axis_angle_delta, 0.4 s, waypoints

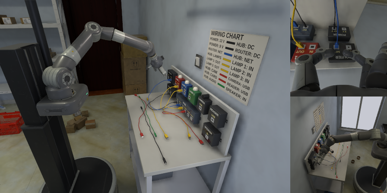R 721 420 229, 50 18 -85, -23 97 7, 23, tips 0 -24 158, 30 125 157, 0 22 160, -30 125 157. Camera 507 -860 671, 4 89 -45, 100 -4 -1

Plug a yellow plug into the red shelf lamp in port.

position: -2.8 -15.2 -0.2; rotation: 0.13 0.32 -0.94 27.4; thumb: 0.0 0.0 0.0; index: 0.0 -0.1 0.0; middle: 0.0 0.0 0.0; ring: 0.0 0.0 0.0
